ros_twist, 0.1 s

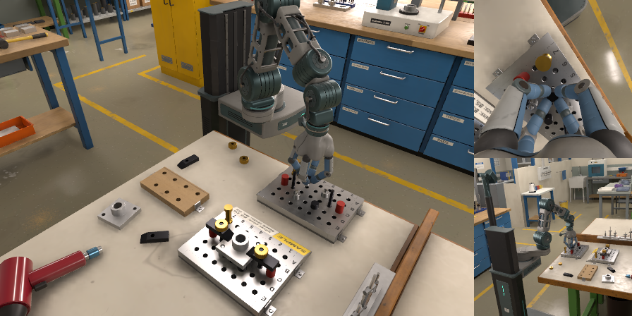R 440 -233 67, 0 0 -100, 97 23 0, 15, tips 0 -18 155, 17 0 155, 0 16 155, -17 0 155. Base. Camera 838 -917 703, -57 56 -60, 70 72 0

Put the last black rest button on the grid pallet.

twist: {linear: {x: 0.005, y: 0.000, z: -0.004}, angular: {x: -0.03, y: -0.07, z: 0.00}}
gripper: {position: 0.000}
thumb: {thumb_x: 0.000, thumb_y: 0.000, thumb_z: 0.000}
index: {index_x: 0.000, index_y: 0.000, index_z: 0.000}
middle: {middle_x: 0.000, middle_y: 0.000, middle_z: 0.000}
ring: {ring_x: 0.000, ring_y: 0.000, ring_z: 0.000}
cmd_vel: {linear: {x: 0.000, y: 0.000}, angular: {z: 0.00}}
